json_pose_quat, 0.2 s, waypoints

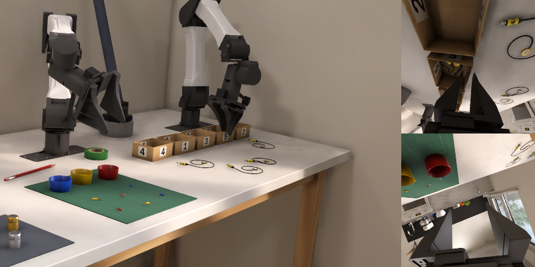R 280 -334 125, 86 25 -43, -20 96 18, 75. L 269 205 38, 0 -31 -95, 100 -4 1, 21. Camera 1324 -1508 471, -54 81 -22, 81 57 9
{"right": {"position": [0.280, -0.334, 0.125], "rotation": [0.516, -0.038, 0.846, 0.127], "gripper": 0.075}, "left": {"position": [0.269, 0.205, 0.038], "rotation": [0.113, 0.712, 0.684, -0.111], "gripper": 0.021}}

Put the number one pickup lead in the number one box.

{"left": {"position": [0.268, 0.205, 0.038], "rotation": [0.111, 0.712, 0.684, -0.112]}}
